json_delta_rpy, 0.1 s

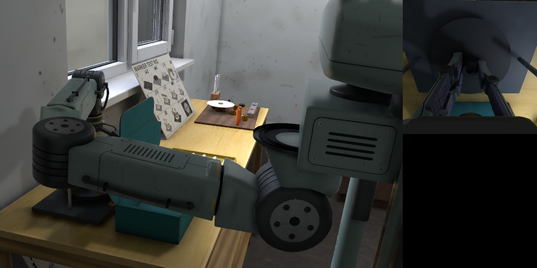R 721 -304 58, 0 0 -100, 0 -100 0, 23. Base. Camera 244 573 521, 20 -93 -32, -97 -24 7

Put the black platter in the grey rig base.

{"arm": {"position": {"x": 0.0, "y": 0.0, "z": -2.2}, "grip": 0.10}}
